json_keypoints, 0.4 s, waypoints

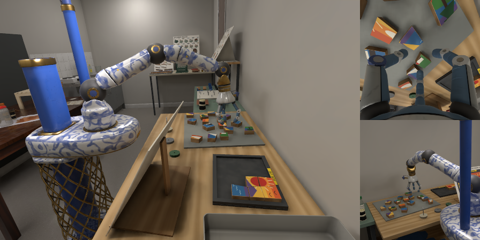R 679 106 91, 10 -11 -99, 18 -98 12, 59, tips 0 -37 147, 33 19 147, -33 19 146. Base. Camera 530 -818 448, -10 93 -35, 99 8 -6
{"arm": {"points": [666.9, 118.5, 209.6, 671.7, 144.4, 86.0, 686.2, 67.3, 95.7], "thumb": [0.0, -37.2, 146.7], "index": [32.6, 18.6, 146.5], "middle": [-32.7, 18.9, 146.4]}, "base": [0.0, 0.0, 0.000]}

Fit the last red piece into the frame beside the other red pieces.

{"arm": {"points": [672.5, 205.2, 190.5, 669.2, 244.4, 70.4, 672.3, 165.2, 70.6], "thumb": [0.0, -37.1, 146.7], "index": [32.1, 19.2, 146.5], "middle": [-33.0, 18.4, 146.4]}, "base": [0.0, -0.1, 0.000]}
